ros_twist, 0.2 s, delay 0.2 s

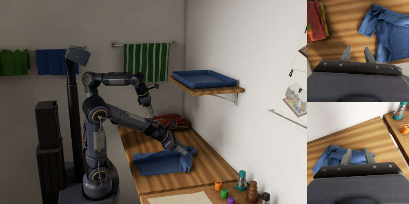R 496 -190 107, 79 1 -62, -13 -97 -18, 40. L 404 115 211, 37 0 -93, -25 -96 -10, 41. Base. Camera 49 -1439 729, 22 94 -27, 97 -23 -1

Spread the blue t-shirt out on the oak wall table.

right_twist: {linear: {x: -0.006, y: 0.004, z: -0.005}, angular: {x: 0.00, y: 0.00, z: 0.00}}
right_gripper: {position: 0.040}
left_twist: {linear: {x: 0.000, y: 0.000, z: 0.000}, angular: {x: 0.00, y: 0.00, z: 0.00}}
left_gripper: {position: 0.041}
cmd_vel: {linear: {x: 0.000, y: 0.000}, angular: {z: 0.00}}
